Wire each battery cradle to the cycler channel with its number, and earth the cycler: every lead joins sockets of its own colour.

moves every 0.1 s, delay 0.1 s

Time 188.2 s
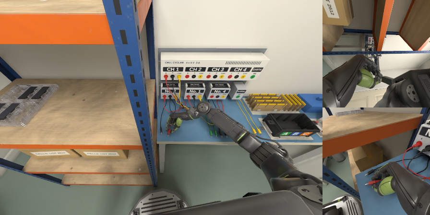C549 R511647340459577450429507570000t513536624i524558626m507543568r491540561l479539555e591605286 L444640235575434504492485401010t515466625i521441626m504441626r487440622l472438609e433609175 E491549

Rt501494500i495507499m500500504
Ri494505500m500500504r499501503
Ri494502500m500500504r499500503l500500502
hold
R500498500i497499500r500500502l500500502
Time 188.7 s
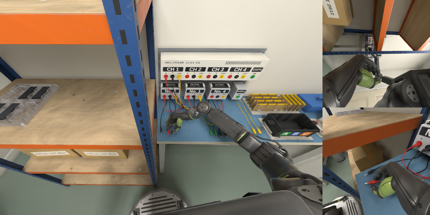C549 R511647340459577450429507570009t514530624i519564626m507543573r490540564l479539557e591605286 L444640235575434504492485401010t515466625i521441626m504441626r487440622l472438609e433609175 E491549

Rt501500501i498499500l500500502
Ri498500500
Ri499500500
hold
hold
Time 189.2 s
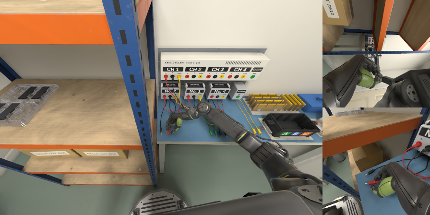C549 R511647340459577450429507570009t515530625i515564626m507543574r490540566l478539559e591605286 L444640235575434504492485401010t515466625i521441626m504441626r487440622l472438609e433609175 E491549

R500494500
R501488501
R504483503
R506482504t500502500i500498500
R505492504t500507498i500494498m499500499r500500499l501500499
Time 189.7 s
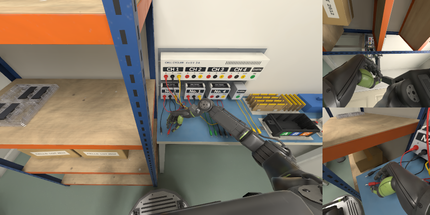C549 R512641341459577451429507570009t515530625i515564626m507543574r490540566l478539559e592604287 L444640235575434504492485401010t515466625i521441626m504441626r487440622l472438609e433609175 E491549

R502503503499501500500t500501500i500499500m499500501r500500501l501500500
R500506502r500500501
R500503501500500500500m500500501
hold
hold
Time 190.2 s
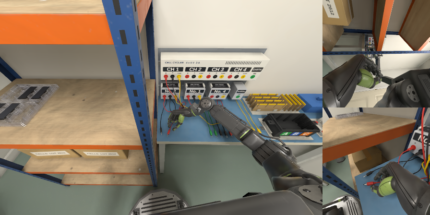C549 R513642342459576450429507570007t515531625i516563626m506543574r490540567l479539559e593603287 L444640235575434504492485401010t515466625i521441626m504441626r487440622l472438609e433609175 E491549

R498498501500495500500
R497498502500489500500r500500499
R495498503500481500500
R494499503500476500500
R495499502500479500500
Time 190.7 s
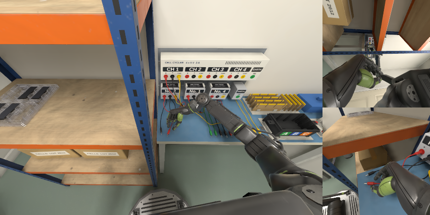C549 R512641342470576443416507554007t515531625i516563626m506543574r490540566l479539559e588602293 L444640235575434504492485401010t515466625i521441626m504441626r487440622l472438609e433609175 E491549

R497501501500485499500
hold
R500499500500498500500
hold
hold
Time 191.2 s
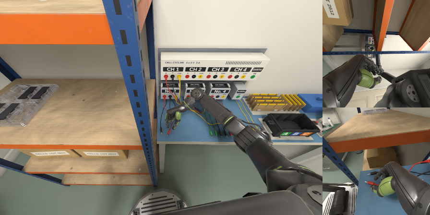C549 R511642343481577439408507538007t515531625i516563626m506543574r490540566l479539559e580600300 L444640235575434504492485401010t515466625i521441626m504441626r487440622l472438609e433609175 E491549

R497503495
R494506491500499500500
R496509493
R499510498
R500510500
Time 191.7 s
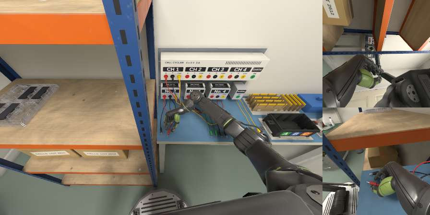C549 R510645340481577438407507537007t515531625i516563626m506543574r490540566l479539559e579601299 L444640235575434504492485401010t515466625i521441626m504441626r487440622l472438609e433609175 E491549

R500508500
R500505500
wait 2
Ri499501500
hold
R501501499
Rt500506500i500497501
hold
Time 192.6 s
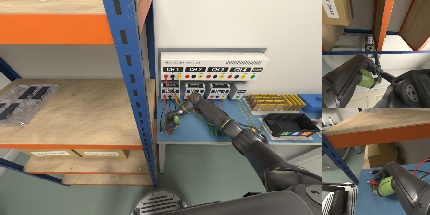C549 R509647340481577439407506537006t515531625i516561625m506543574r490540566l479539559e578602299 L444640235575434504492485401010t515466625i521441626m504441626r487440622l472438609e433609175 E491549

Rt500506500i500495500
R502501499t500506500i501493500
Rt500504499i501494499
Rt501511496i502487495m500500498r500500498l500500499
Rt502519492i503481491m500500497r500500497l500500497
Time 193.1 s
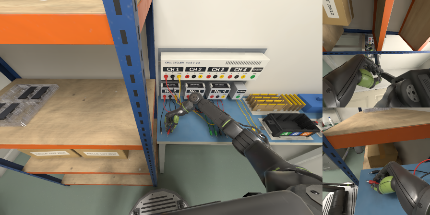C549 R509647340481577439407506537000t515536625i516559627m506543574r490540566l479539559e578602298 L444640235575434504492485401010t515466625i521441626m504441626r487440622l472438609e433609175 E491549

Rt502521491i503479490m500500497r500500497
Rt502522491m500500497r500500497l501500497
Rt502518494i500482493m500500497r500500497
Rt504514495m500500497r500500497l501501498
Rt507515494i494482492m500500497r500500497l500500498
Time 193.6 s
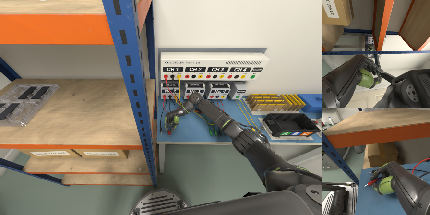C549 R510647340481576438407507537000t513540623i526555625m506543570r490540562l479539556e578602298 L444640236575434504492485401010t515466625i521441626m504441626r487440622l472438609e433609175 E491549

Rt509518493m500500497l500500498
Rt507520492i502478491m500500497r500501497l500500498
R501496500t505512496i499485494m500500497l500501498
R502488500t504509498i496488496m500500497
R505480501500506500500m500501498r499501499l500501499
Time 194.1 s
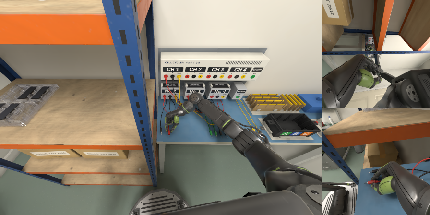C549 R510647340481576438407507537000t516538624i523557626m506544565r490541558l479540552e578602298 L444640235575434504492485401010t515466625i521441626m504441626r487440622l472438609e433609175 E491549

R509474502501520501500t504510497i499489496l500501499
R513472502502533502500t502511496i501490496m500501499r500501499e548499468
R515470503503539504500t501512496r500502499
R515469504504540504500t500511496
R514469506504540503500
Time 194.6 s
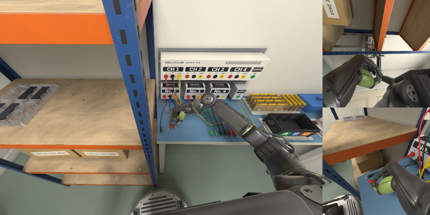C549 R514634342457577454430504571000t519537625i516558626m506545563r490542556l478541551e596601287 L444640235575434504492485401010t515466625i521441626m504441626r487440622l472438609e433609175 E491549

R512469508501539502500t500510497
R510470510492537500500t500511497i502488497
R511472513485536499500t500513496i502485495
R512474516480536499500t501515495i503483494
R512476517478536501500t501517493i503481492
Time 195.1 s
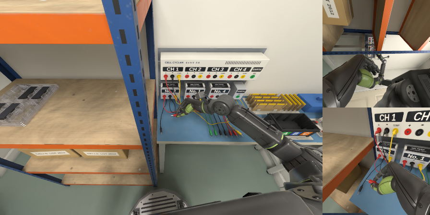C548 R521618348436576487492510599000t517537625i516558626m506545563r490543556l478541551e608596278 L444640236575434504492485401010t515466625i521441626m504441626r487440622l472438609e433609175 E491549

R512478517477535504500t502519492i504479491
R513479516477534508500t502521492i504479491
R512480516477533511500
R511482516478532514500t502518493i502481492
R511484516479531517500t503514495i501484494l500501500
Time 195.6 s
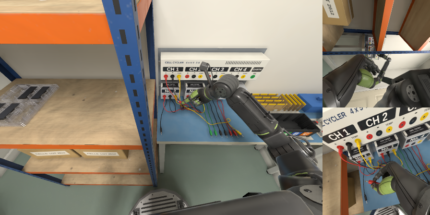C549 R527606357424565502546551573000t516538624i518558626m506545563r490543556l478541551e600596288 L444640235575434504492485401010t515466625i521441626m504441626r487440622l472438609e433609175 E491549

R511486516481531519500t503512496i500486495
R509488516484531521500t503509497i500489496
R508489516487532522500t503511497i501487496
R507491516490532523500t503513496i502485495
R506492517493531523500t503514495
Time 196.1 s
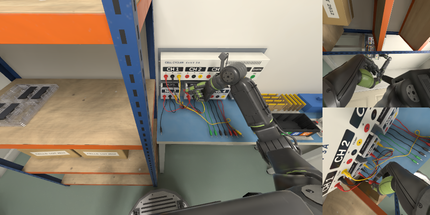C549 R532598366414540531547586521000t516537624i516558626m506545563r490543556l478542551e594599291 L444640235575434504492485401010t515466625i521441626m504441626r487440622l472438609e433609175 E491549

R505493521496528521500t502510497i502489496
R504494524498523516500
R503497524500513509500
R502499520
R500500511
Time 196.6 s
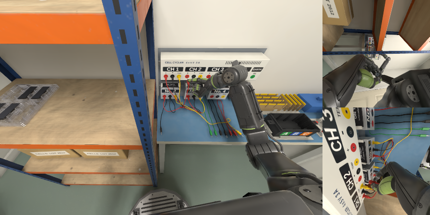C549 R536594379426516565521598499000t516537625i516558626m506545563r490543556l478542551e587605290 L444640235575434504492485401010t515466625i521441626m504441626r487440622l472438609e433609175 E491549

R500500503
hold
hold
hold
R499500500
